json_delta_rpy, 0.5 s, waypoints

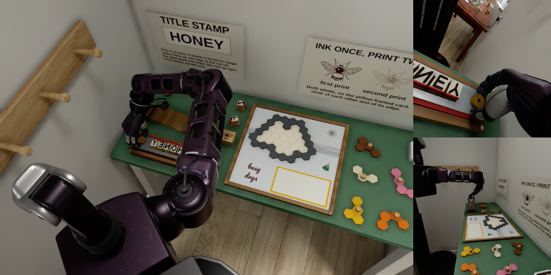R 473 -148 41, 0 0 -100, -40 92 0, 29, tips 12 18 105, 20 60 105, 5 60 105, -8 33 55, -18 33 50. Base. Camera -216 -122 980, 51 -19 -84, -49 -87 -10

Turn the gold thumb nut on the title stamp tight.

{"arm": {"position": {"x": 0.2, "y": 0.6, "z": -1.1}, "rotation": {"roll": -0.5, "pitch": 0.3, "yaw": 26.6}, "grip": 0.35, "thumb": {"thumb_x": -0.1, "thumb_y": 0.0, "thumb_z": 0.0}, "index": {"index_x": 0.1, "index_y": -0.9, "index_z": 0.1}, "middle": {"middle_x": 0.0, "middle_y": -0.2, "middle_z": -0.1}, "ring": {"ring_x": -0.1, "ring_y": 0.1, "ring_z": -0.7}, "little": {"little_x": 0.4, "little_y": 0.2, "little_z": -0.1}}, "base": {"forward": 0.0, "left": -0.1, "turn_left": 0.0}}
